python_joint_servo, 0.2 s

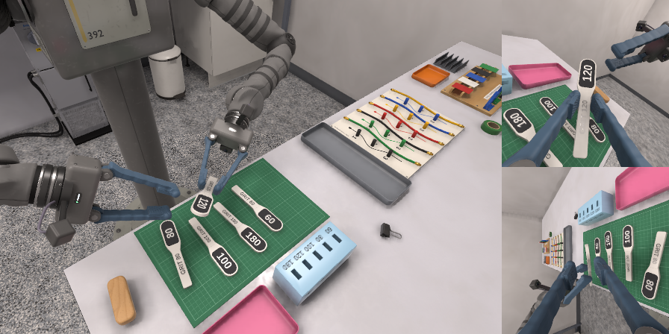R joints 49 59 -51 113 112 -51 -128, 554 -135 209, 36 79 -50, 13 -57 -81, 30. L joints 39 43 -66 117 30 -20 -133, 527 -25 144, 53 -82 -21, -78 -57 24, 19. Camera 873 -235 650, -49 46 -74, 65 76 5
right.servo_j([0.848, 1.033, -0.889, 1.965, 1.948, -0.888, -2.228])
right.gripper.move(0.030)
left.servo_j([0.676, 0.751, -1.147, 2.041, 0.522, -0.344, -2.320])
left.gripper.move(0.019)

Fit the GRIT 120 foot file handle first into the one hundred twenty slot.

right.servo_j([0.821, 1.029, -0.878, 1.942, 1.991, -0.876, -2.276])
left.servo_j([0.682, 0.736, -1.158, 2.032, 0.515, -0.310, -2.332])
left.gripper.move(0.000)
